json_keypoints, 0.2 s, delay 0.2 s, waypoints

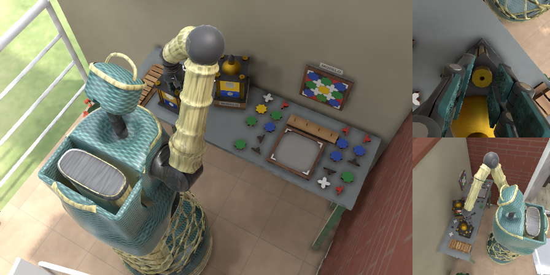R 444 50 195, 0 0 -100, -50 87 0, 28. Base. Camera -401 -694 1678, 40 29 -87, 49 -87 -6
{"arm": {"points": [444.6, 49.3, 315.0, 456.2, 28.9, 195.0, 432.5, 70.2, 195.1]}, "base": [0.0, 0.0, 0.000]}

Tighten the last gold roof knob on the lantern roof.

{"arm": {"points": [444.2, 49.3, 314.9, 467.5, 45.1, 194.9, 420.6, 53.3, 194.9]}}
